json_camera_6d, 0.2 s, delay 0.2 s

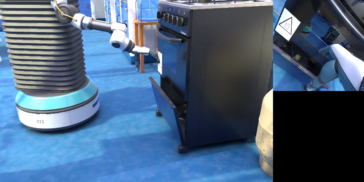R 59 -142 1369, 33 85 41, 90 -42 15, 96, tips 15 -12 123, 21 106 124, 4 106 125, -13 107 122, -28 104 102. Camera 866, -3 -92 -39
{"arm": {"position": [0.059, -0.142, 1.369], "rotation": [-0.300, -0.316, 0.900, 0.896, -0.417, 0.152], "gripper": 0.096, "thumb": [0.015, -0.012, 0.123], "index": [0.021, 0.106, 0.124], "middle": [0.004, 0.106, 0.125], "ring": [-0.013, 0.107, 0.122], "little": [-0.028, 0.104, 0.102]}}

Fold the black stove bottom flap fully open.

{"arm": {"position": [0.057, -0.102, 1.386], "rotation": [-0.301, -0.319, 0.899, 0.899, -0.409, 0.156], "gripper": 0.096, "thumb": [0.015, -0.012, 0.123], "index": [0.021, 0.106, 0.124], "middle": [0.004, 0.106, 0.125], "ring": [-0.013, 0.107, 0.122], "little": [-0.028, 0.104, 0.102]}}
